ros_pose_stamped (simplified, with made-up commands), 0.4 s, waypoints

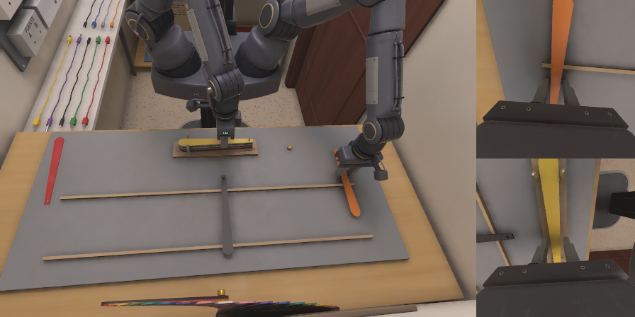R 383 8 889, 0 0 -100, -100 -1 0, 30. L 498 379 852, 0 0 -100, -1 -100 0, 28. Base. Camera 857 -36 1552, -52 10 -85, 8 99 7
right_pose: {position: {x: 0.3828, y: 0.0076, z: 0.8885}, orientation: {x: -0.710, y: 0.705, z: 0.001, w: 0.002}}
right_gripper: {position: 0.0304}
left_pose: {position: {x: 0.4977, y: 0.3791, z: 0.8520}, orientation: {x: -1.000, y: 0.003, z: 0.000, w: 0.001}}
left_gripper: {position: 0.0283}
base: {forward: 0.0000, left: 0.0000, turn_left: 0.000}

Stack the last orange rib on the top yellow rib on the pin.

right_pose: {position: {x: 0.3829, y: 0.0079, z: 0.8909}, orientation: {x: -0.710, y: 0.705, z: 0.001, w: 0.002}}
right_gripper: {position: 0.0352}
left_pose: {position: {x: 0.4979, y: 0.3794, z: 0.8539}, orientation: {x: -1.000, y: 0.002, z: 0.000, w: 0.001}}
left_gripper: {position: 0.0142}
base: {forward: 0.0000, left: 0.0002, turn_left: 0.000}
